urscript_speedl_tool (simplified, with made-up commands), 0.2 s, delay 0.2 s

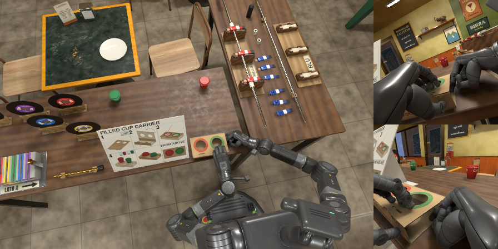R 228 1347 407, -74 66 -13, -47 -36 81, 0, tips 21 44 80, 18 46 124, 6 43 75, -10 40 66, -22 39 60. L 211 1316 345, 6 71 70, 31 66 -69, 33, tips 15 -22 124, 21 -69 125, 4 -72 126, -13 -74 121, -27 -69 109. Base. Camera 1357, 1 93 36, 100 -1 0

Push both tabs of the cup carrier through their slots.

right: speedl(in_tool([0.000, 0.000, 0.000, 0.00, 0.00, 0.00]), a=5)
right: rq_move(255)
right: set_thumb([0.000, 0.000, 0.000])
right: set_index([0.000, 0.000, 0.000])
right: set_middle([0.000, 0.000, 0.000])
right: set_ring([0.000, 0.000, 0.000])
right: set_little([0.000, 0.000, 0.000])
left: speedl(in_tool([0.001, -0.013, -0.023, -0.68, 0.09, -0.05]), a=5)
left: rq_move(172)
left: set_thumb([0.000, 0.000, 0.000])
left: set_index([0.000, 0.000, 0.000])
left: set_middle([0.000, 0.000, 0.000])
left: set_ring([0.000, 0.000, 0.000])
left: set_little([0.000, 0.000, 0.000])
set_base([0.000, 0.000, 0.00])
